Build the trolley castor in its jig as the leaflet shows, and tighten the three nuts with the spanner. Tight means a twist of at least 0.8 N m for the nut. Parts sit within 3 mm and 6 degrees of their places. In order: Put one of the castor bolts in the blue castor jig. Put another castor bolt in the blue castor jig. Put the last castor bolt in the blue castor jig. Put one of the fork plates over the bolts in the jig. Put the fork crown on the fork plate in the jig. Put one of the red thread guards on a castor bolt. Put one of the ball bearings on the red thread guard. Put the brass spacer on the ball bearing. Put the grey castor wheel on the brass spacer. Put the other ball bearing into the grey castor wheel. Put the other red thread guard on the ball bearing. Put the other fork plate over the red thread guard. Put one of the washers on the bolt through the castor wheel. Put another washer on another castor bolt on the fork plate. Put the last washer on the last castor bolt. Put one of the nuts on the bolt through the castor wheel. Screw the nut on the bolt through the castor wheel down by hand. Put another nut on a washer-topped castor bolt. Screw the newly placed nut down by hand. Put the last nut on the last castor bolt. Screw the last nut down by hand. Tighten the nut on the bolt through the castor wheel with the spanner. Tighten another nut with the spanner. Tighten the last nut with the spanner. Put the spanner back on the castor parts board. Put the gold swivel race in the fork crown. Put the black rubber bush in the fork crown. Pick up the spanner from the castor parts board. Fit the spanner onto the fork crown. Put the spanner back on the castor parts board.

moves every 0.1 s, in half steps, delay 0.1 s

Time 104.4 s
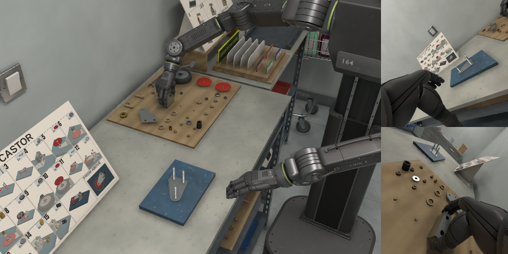C537 R477725590500600500454500411054t513504605i520572606m505571605r492534556l482533550e550646614 L537704441471596503595529490080t513510603i518411604m503410605r489410602l476412586e642646443

Rt500498500i500496500
Rt500502500i500499500m500497500
Rt500512500i499495500m500492499r500500498l500500498
Rt501522498i499492499m500489498l501500498
Rt501524498i499490499m500489498r500500497
Rt501524497i499489499m500488498l501501498
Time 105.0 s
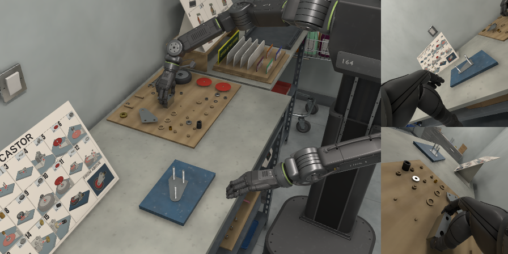C537 R477725590500600500454500411051t513506605i520570605m505569605r492534554l482533549e550646614 L537704441471596503595529490080t513510603i518411604m503410605r489410602l476412586e642646443

Rr500500498
Rm500488497r500500498l500500498
Rr500500498l500500498
hold
Rr500500498l500500498
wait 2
R504484499r500501498l500501499
